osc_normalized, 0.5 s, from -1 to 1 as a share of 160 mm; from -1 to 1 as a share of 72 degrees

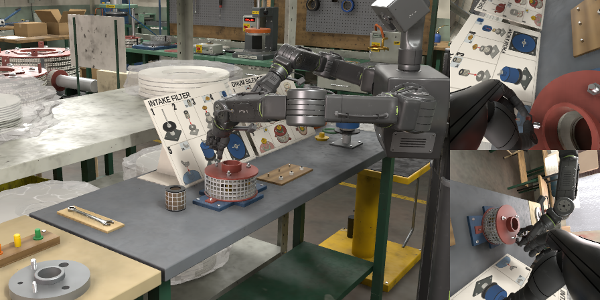R 491 -125 231, 53 -8 -84, 16 99 0, 72, tips 13 -3 104, 18 82 105, 4 81 105, -11 82 102, -23 82 89. L 597 50 108, 20 4 -98, -21 98 0, 3, tips 14 -27 91, 15 -48 92, 5 -38 55, -9 -36 49, -18 -35 44. Base. Camera 388 1690 614, 11 -95 -28, -99 -12 1

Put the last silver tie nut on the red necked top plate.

[0.000, 0.000, 0.000, 0.000, 0.000, 0.000, -0.79, 0.000, 0.000, 0.000, 0.000, 0.000, 0.000, 0.000, 0.000, 0.000, 0.000, 0.000, 0.000, 0.000, 0.000, 0.000, 0.006, 0.000, -0.012, 0.000, 0.000, 0.000, 0.99, 0.000, 0.000, 0.000, 0.000, 0.000, 0.000, 0.000, 0.000, 0.000, 0.000, 0.000, 0.000, 0.000, 0.000, 0.000, 0.000, 0.000, 0.000]
